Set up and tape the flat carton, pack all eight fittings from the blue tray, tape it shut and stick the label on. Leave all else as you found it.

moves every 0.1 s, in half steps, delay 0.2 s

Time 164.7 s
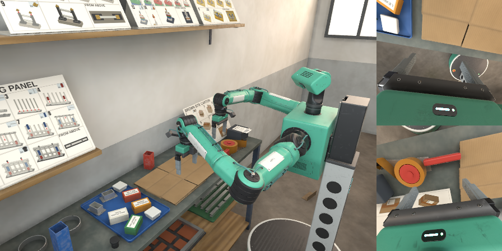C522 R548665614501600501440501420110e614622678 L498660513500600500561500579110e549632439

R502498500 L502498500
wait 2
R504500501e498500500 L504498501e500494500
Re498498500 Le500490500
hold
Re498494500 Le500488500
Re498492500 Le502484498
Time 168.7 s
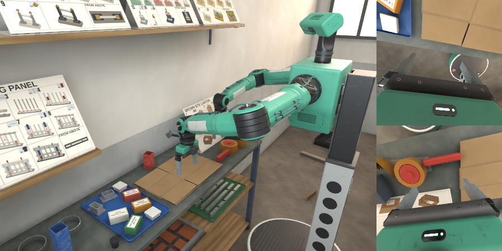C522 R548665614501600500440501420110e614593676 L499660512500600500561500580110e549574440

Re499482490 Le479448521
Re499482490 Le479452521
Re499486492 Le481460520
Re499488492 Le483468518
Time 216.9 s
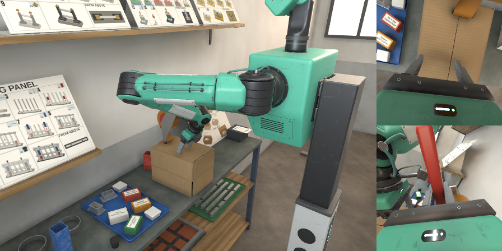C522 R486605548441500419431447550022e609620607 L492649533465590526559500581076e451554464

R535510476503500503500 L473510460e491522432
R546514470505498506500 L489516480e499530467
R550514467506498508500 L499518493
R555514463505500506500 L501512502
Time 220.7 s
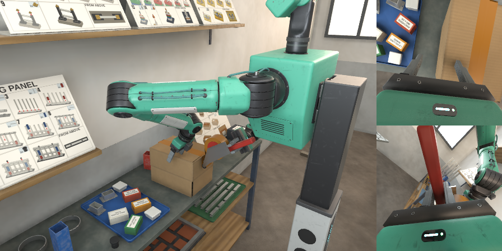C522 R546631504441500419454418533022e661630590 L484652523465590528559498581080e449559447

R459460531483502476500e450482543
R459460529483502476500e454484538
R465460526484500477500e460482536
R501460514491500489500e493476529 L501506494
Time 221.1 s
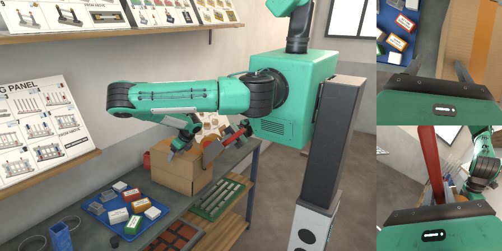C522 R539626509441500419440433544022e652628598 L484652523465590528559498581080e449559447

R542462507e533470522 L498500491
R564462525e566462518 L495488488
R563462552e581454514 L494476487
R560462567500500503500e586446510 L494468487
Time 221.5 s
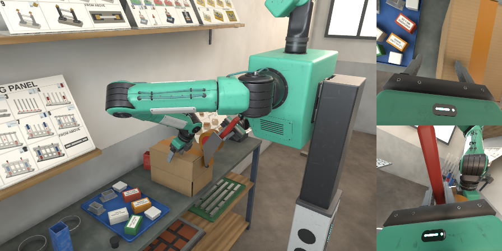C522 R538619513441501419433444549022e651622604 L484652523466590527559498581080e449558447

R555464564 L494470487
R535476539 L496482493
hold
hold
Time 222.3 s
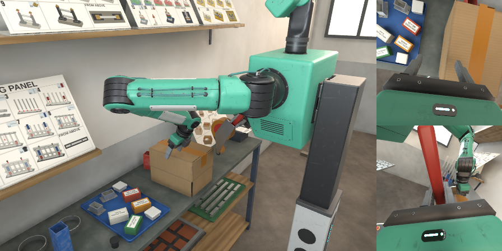C522 R552610527441500419433444549022e670610607 L482646520465590526559500581080e448553443

R504500499 L503498495
hold
hold
hold
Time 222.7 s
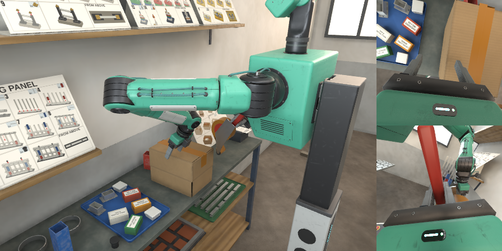C522 R553611527441500419433444549022e671609607 L483646520465590526559500581080e448554443

R504528533511506485500 L496502495500518490503
R505560569524512470500 L491506489499536480504
R504576587531514462500 L487506485498546476500e505500408
R501574587531514462500 L489506483498546476500e507514411
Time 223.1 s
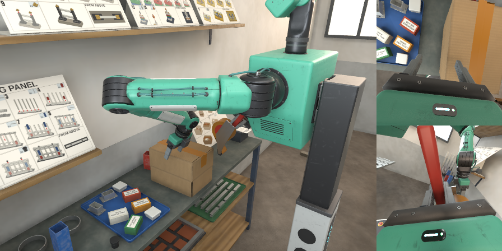C522 R553615532439508421430447548022e671607609 L482646519471592528566498575084e448553440

R504572587530514465500 L488506482500546474500
R506574589530516465500e497470515 L489506483500546474505e507490455
R508572589531514462500e490466519 L489502486498546476500e506496466
R510572588531514462500 L490504485498546476500e506516472
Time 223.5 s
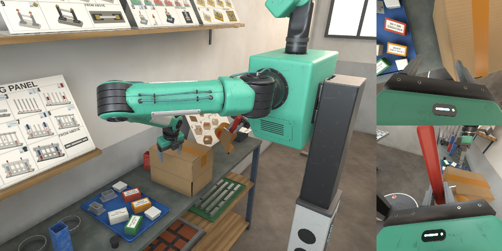C522 R554631550439542433422458546022e672590618 L479648516499595532585484550089e450552423

R508570589531514462500 L488504482498548476500e503518479
R509574586531514462500 L489504480501548476505e502518496
R510572588531514462500 L490502482502546477500
R511570589531514462500 L493504485505542478500
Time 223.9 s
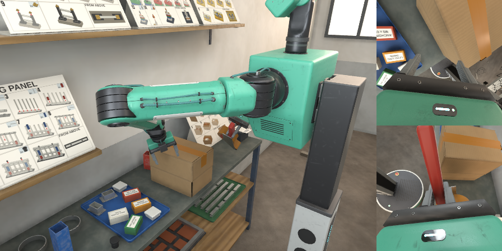C522 R555647569449570451416472547022e670585621 L476649513525593527593469520094e451554417

R513570588531514462500 L494510489512536483500
R513568588531514462500 L495514497521530488504
R513566588529514460500 L497522505532524495500
R513566585529514460500 L500526513540516498500
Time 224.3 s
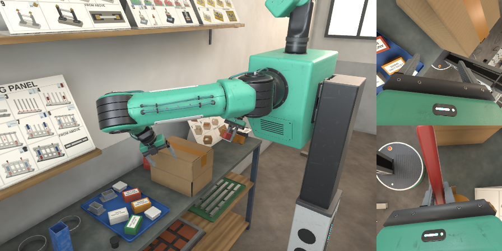C522 R557663589467590473416485552022e664588623 L474650511545586522589456491098e451558416

R512566578529512463500e437532505 L501528517546510499500
R512568568526510468500e439532501 L502528519550508501505
R508570545518506478500e449536495 L502528522552506501500
R507574521511504488500e463536489 L502526522552506501500
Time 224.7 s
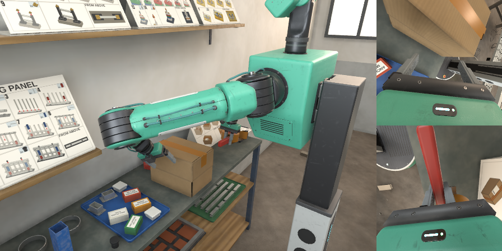C522 R560677607491599494419496559022e654594624 L474656515551576541586459469103e454567411

R507572505506502495500 L504526520552506501500
R504566499 L504526520552506501504
R502552496 L504526520552506501500
R500538497500498497533 L504524520552506501503e550606498
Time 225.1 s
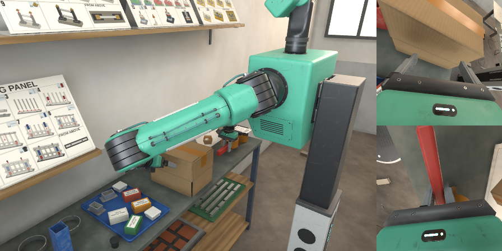C522 R561693612499600500421499561022e647601622 L474662520553556564584474452107e459581406

R502520496 L505524519552504501500e562616500
R503506497502500499500 L504524515550504501500e564610509
L504514507533502502500e543570511
hold
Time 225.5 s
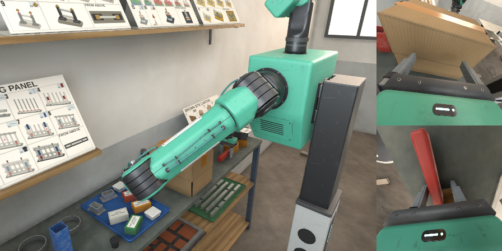C522 R560700612500600500420500560055e644605620 L474667524556529578582494443110e469602404

hold
hold
hold
hold
R500498500 L501498502
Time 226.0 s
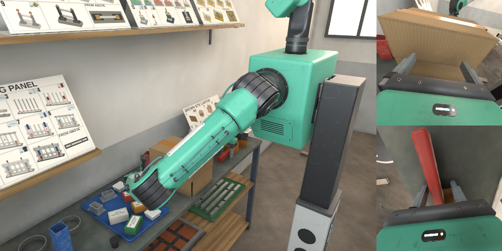C522 R561700612500600500420500560055e644605620 L474668525556521580582500443110e474610405

hold
hold
hold
R499454498500498503500
R496416495498494504504
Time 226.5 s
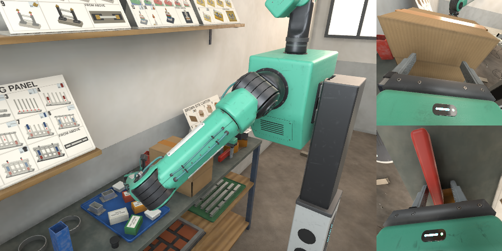C522 R560700612500600500420500560055e644605620 L474668525556521580582500443110e474611405

R487420490496476511500
R476452481491456518504
R466474474488442526500e502482509
R462484472487436529504
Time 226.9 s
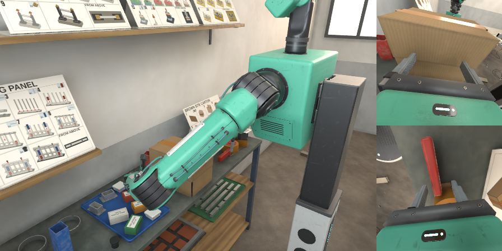C522 R559688611496600499416498554059e647600622 L474668525556521580582500443110e474610405

R462488469486434530500
R462488469486432530504
R463486468487432531500
R465486470487432531504
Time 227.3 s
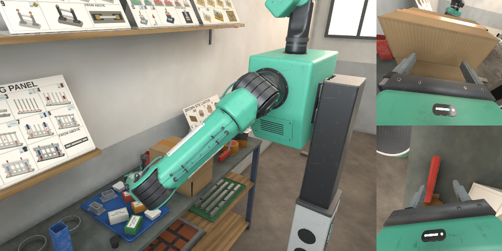C522 R551684606481597484402483514067e648597624 L474668525556521580582500443110e474610405

R466486468487432531500
R466488468486432530505
R468488467487432531500
R469486469488434533504
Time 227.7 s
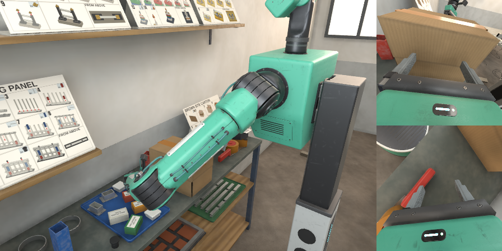C522 R543681599473589463413461470075e645599623 L474668525556521580582500443110e474610405

R470486470494440536500
R466486471499446542504e470520491
R464488472505452553500
R463486474510458559505
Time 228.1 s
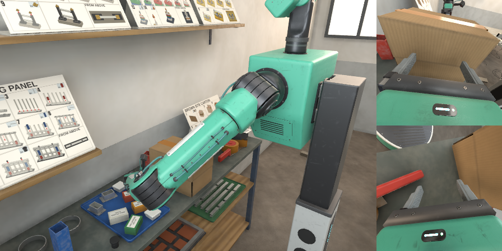C522 R536679593475578443447440440084e637604622 L474668525556521580582500443110e474610405

R463486474511466564500
R460484473511470566504
R460486473512470568500
R460484473513470569504
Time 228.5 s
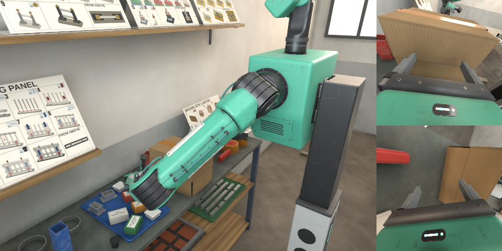C522 R528676587464569437495431427093e636609618 L474668525556521580582500443110e474610405

R462484472512470571500
R464484472510472569505e486548457
R464482472512472568500
R464482472512470568504
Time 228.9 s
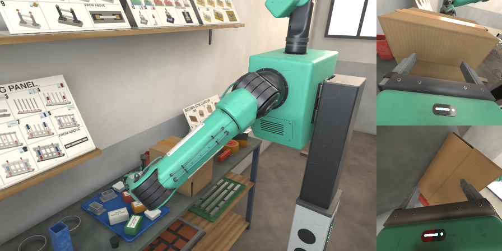C522 R519673582447551432543447427101e637619611 L474668525556521580582500443110e474610405

R467482470512470568500
R469482471512472565500
R482488481509484542500
R494494492503494516500
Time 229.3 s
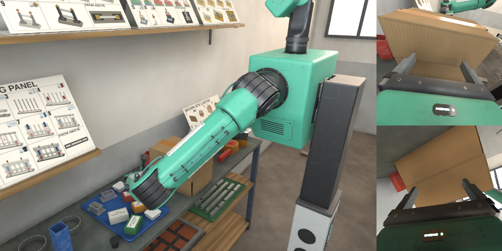C522 R512670576443529423576483437110e631629601 L474668525556521580582500443110e474610405

hold
hold
hold
hold
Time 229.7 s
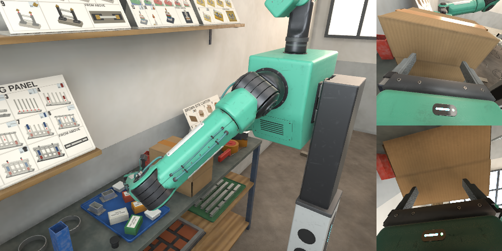C522 R509668574444521420582499443110e627632597 L474668525556521580582500443110e474610405

R490500485501500502500 L513498515502500499500e507516512
R482500471 L525498531e514528520
R482500468 L525498531e515528519
R487492477499502498500 L518492522499500498500e510520512
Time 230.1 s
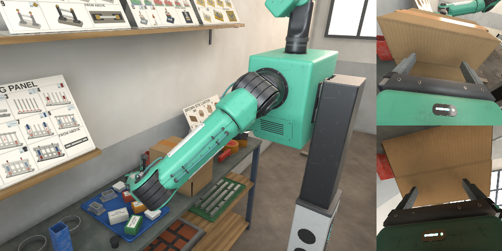C522 R507669572444521420582500443110e626632597 L475668527556521580582500442110e475611406

R494466489492502491500 L510466510494500489500e506508501
R499440496483502483500 L507440505489500478500e502498493
R499434496473502473500 L507434505482498466500e493490498
R499446496466502465500 L509446505479498455500e494494502
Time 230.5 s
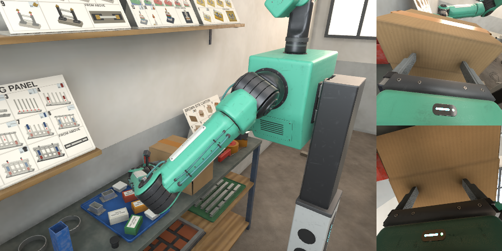C522 R505665569445520419582494443110e625633596 L478664530557520579582494443110e477615407

R499458496463504461500 L508458506476496452500e499504508
R501468494461508459500 L509470508476496452500e508514509
R503474495463508461500 L511474507476496452500e513522510
R503476495463508461500e502494509 L511476507475494451500e518526509
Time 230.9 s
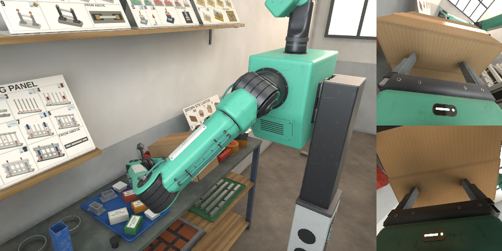C522 R505655569448514416575461447110e624629601 L478654531562514577575460447110e477614406

R503484495463508461500e501494507 L511482507473494452500e516522507
R503494495464508460500e504496505 L509492508475494453500e518522509
R503504495466508458500 L509502508472492453500e518522509
R503510495467508457500 L511508507470492454500e519522508
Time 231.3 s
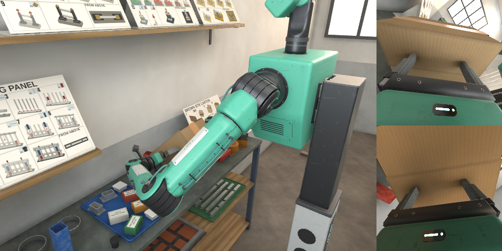C522 R506651569448506415558429460110e625627603 L479651531564506577557429459110e480618407

R503512495467508457500 L511512507469494456500e518520509
R503512495469508456500 L511514507469494456500e519522510
R503514495468508454500 L511512507469494456500e512514508
R503514495468508454500 L511514507469494456500e512514505
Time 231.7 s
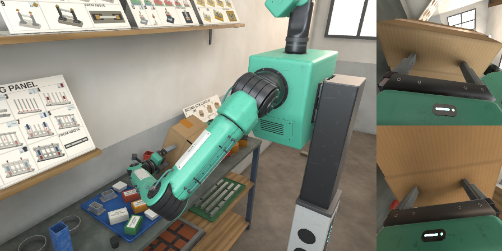C522 R507653569445501417531408478110e626627603 L480653532562501578530407478110e484622408

R503514495469508456500e510510490 L509514508467494457500e512514505
R505514496469510456500e513512487 L511514507466494458500e508508501
R505514496469510456500 L512514505466492458500e510508500
R505512496470510454500e512500498 L511514504464492460500e507504496
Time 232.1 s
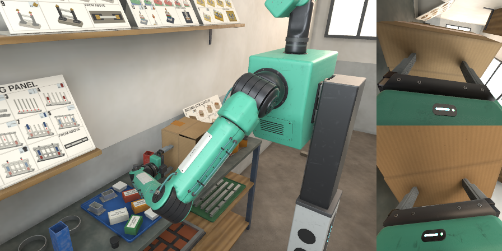C522 R508656570441500419500400500110e628627603 L480656532559499581499400500110e487625409

R505512496472510456500e513504494 L509514505464492460500
R503514495472510456500 L509514505464492460500
R505516496470510454500 L509518505463494461500e497498500
R505516496472508453500e506494508 L509518505463494461500e497500503
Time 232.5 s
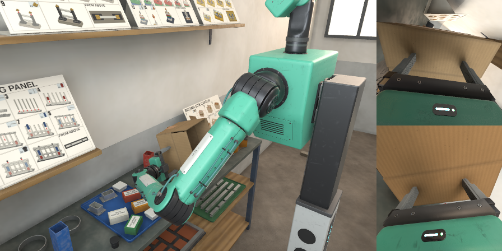C522 R509660570436502424469408523110e632628602 L481659533554502584468408523110e489626407

R505518496472508453500e504498502 L509522505461494462500
R505518496473508455500 L510522502461496462500
R502520496473508455500 L510524502462496464500
R502524496472506453500 L510528502461496462500
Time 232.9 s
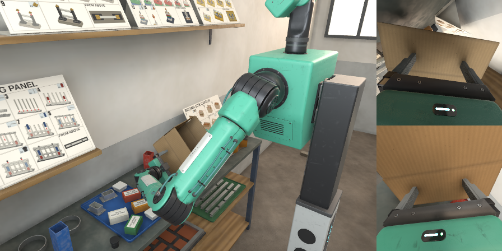C522 R511664570433510426443429542110e634627603 L482663533552509585443430542110e488625406

R500534497472506453500 L507538502461498462500
R500542497470504454500 L507546502463500461500
R497550497469504456500e468508493 L507554502463500461500
R497554497470504457500e465516485 L507556499465500461500
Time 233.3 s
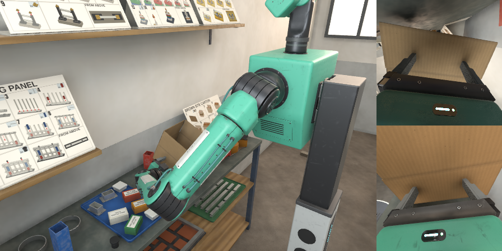C522 R511671570435518426426461555110e633624606 L482670533553517583426462555110e484622408

R498554494475502463500 L507556499471500467500e505520540
R500548497480502472500 L507550499480502475500
R506528508489504486500 L500530490489502486500
R515510519496504495500 L491510479
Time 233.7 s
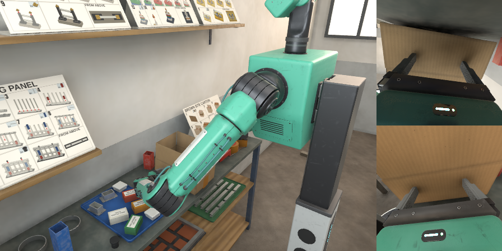C522 R511682570441521422420494559110e626626605 L482682533558521579420495560110e482623414

R523500525 L482500471
R523498525 L483498473
R514498517 L489498483
hold
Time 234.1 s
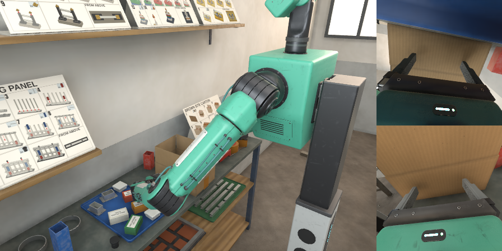C522 R514685574441521422420499561110e626626604 L480684529559521578421500561110e483624415

hold
L502498499
L502492496
L494464487497502503500
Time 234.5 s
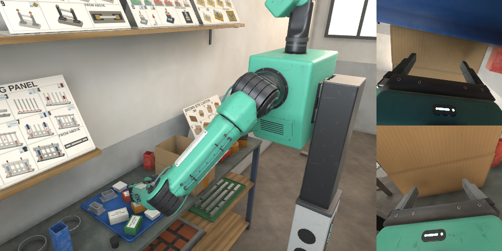C522 R515685576440521422421500561110e627626604 L478684528559521578421500561110e483624415

L486438473494504508494
L477450449481512521500
L473480426468522534494
L466500414462528542500e446412472
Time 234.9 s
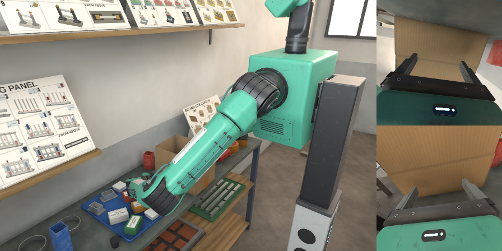C522 R515685576440521422421499561110e627626604 L476677524560526575422499563104e480619410

L463508411459530544495
L459508409457528546500
L453506412458526547494
L444504419460524549500
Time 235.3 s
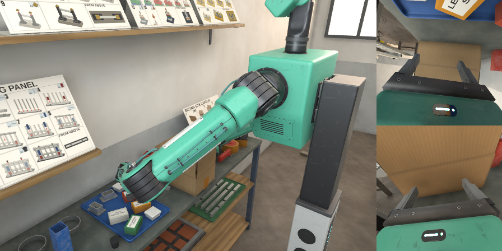C522 R515685576440521422421499561110e627626604 L469677507559563551436497577093e470602402

L433504428459520551494
L420504437462514555500
L406502442466510559495
L400498448467508561500
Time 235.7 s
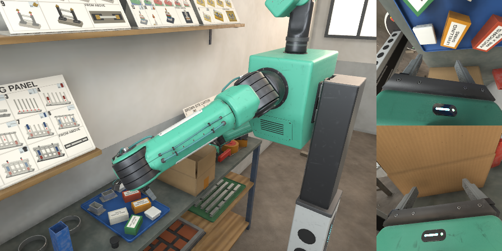C522 R515685576440521422421499561110e627626604 L456679490536591521449500586081e465590399

L400496450467508561494e486480511
L397494453468508562500
L402492456470508558500
L440494474482504538500
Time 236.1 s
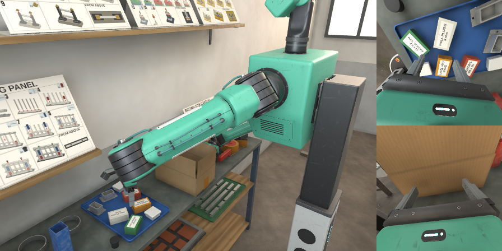C522 R515685576440521422421499561110e627626604 L435679479494600497455500589070e463584399

L480496491
hold
hold
hold
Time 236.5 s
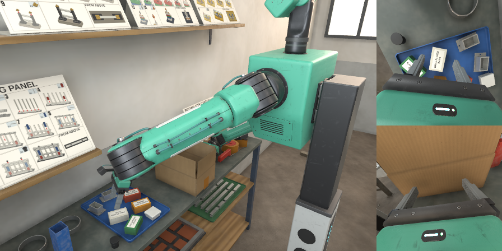C522 R515685576440521422421499561110e627626605 L423678475472595487457499590070e462584401

hold
L503500500
L504502499
hold
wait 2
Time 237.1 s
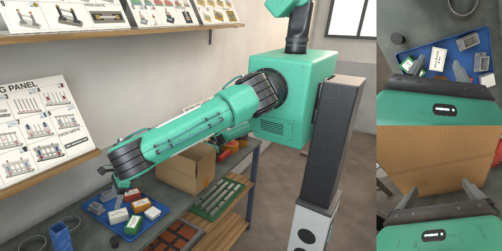C522 R515685576440521422421499561110e627626605 L424678475472595487457499590070e462584401

L504524502498502501500
L508550504
L508560504
L504554502
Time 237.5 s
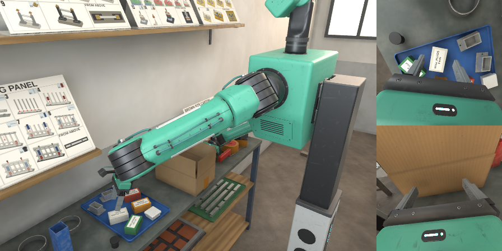C522 R515685576440521422421499561110e627626605 L425684475472595487458500591070e462587403

L504548499
L504540499e501518520
L503524500
hold
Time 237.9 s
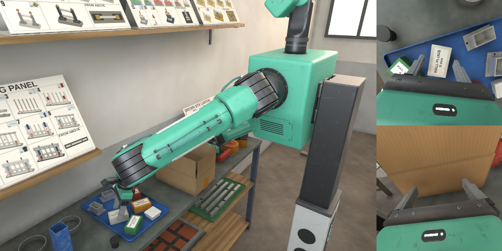C522 R515685576440521422421499561110e627626605 L425694475472595487457500590070e463592406

L503498500
L502496499500502500474
hold
hold
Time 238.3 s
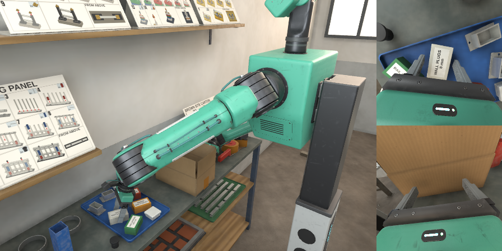C522 R515685576440521422421499561110e627626604 L425696475471595487458500591070e463593407

hold
L503498500500500500495
hold
L503492500
L503464500
L500432500
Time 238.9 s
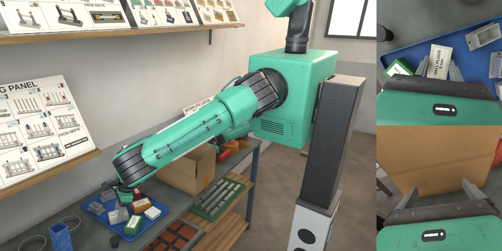C522 R515685576440521422421499561110e627626604 L425696475471595487458500591046e463592407

L502416499
L502420499500498500500
L502448499
L503480500
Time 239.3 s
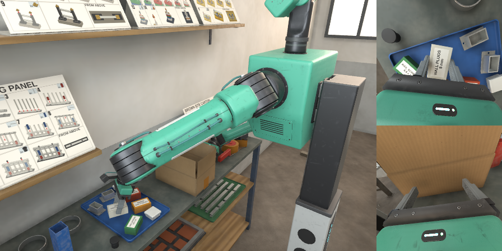C522 R515685576440521422421499561110e627626604 L425685476471595487458500591046e462588403

hold
hold
hold
hold
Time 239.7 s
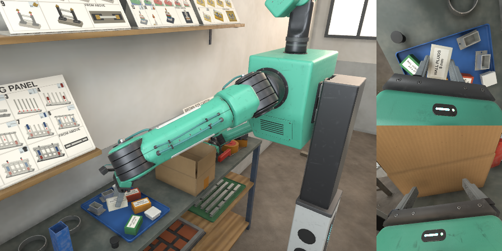C522 R515685576440521422421499561110e627626604 L425678476472595487458500591046e462585401

L502496499
hold
L502496499
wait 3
L524478535500514500500e491496515
L546458571500526500500e486496530
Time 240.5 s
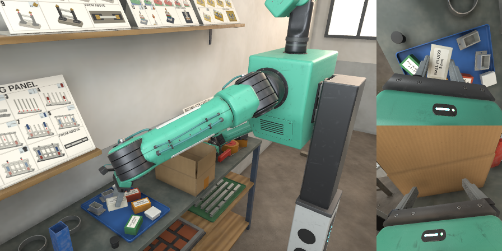C522 R515685576440521422421499561110e627626604 L425678475472595487458500591046e462585401

L557448588500532500500e483498540
L558448587500532500500e485502541
L557450585500532500500e484504547
L557450585500532500500e483504552
